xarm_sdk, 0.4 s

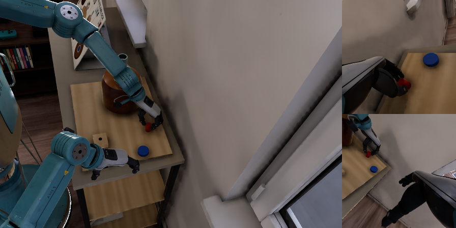R 402 -296 169, 0 0 -100, 100 0 0, 96, tips 15 -12 123, 21 106 124, 4 106 125. L 593 -61 49, 0 0 -100, -83 56 0, 22, tips 15 -28 124, 24 -65 126, 6 -66 126. Camera 311 -713 955, 32 57 -76, 93 -34 14
right.set_servo_cartesian([402.1, -295.5, 169.2, -180.0, 0.0, 90.0])
right.set_gripper_position(850)
right.move_thumb(15.0, -12.0, 123.1)
right.move_index(21.2, 105.6, 124.2)
right.move_middle(4.1, 106.3, 125.3)
left.set_servo_cartesian([593.3, -60.8, 48.5, -179.8, -0.1, -123.9])
left.set_gripper_position(195)
left.move_thumb(15.0, -28.2, 124.4)
left.move_index(23.9, -64.8, 125.7)
left.move_middle(6.2, -65.7, 125.6)

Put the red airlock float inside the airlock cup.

right.set_servo_cartesian([402.0, -295.7, 168.9, -180.0, 0.0, 90.0])
left.set_servo_cartesian([593.4, -60.9, 54.6, -179.8, -0.1, -124.0])
left.set_gripper_position(6)
left.move_thumb(17.0, -47.4, 118.4)
left.move_index(21.9, -53.1, 122.7)
left.move_middle(6.2, -54.4, 121.7)
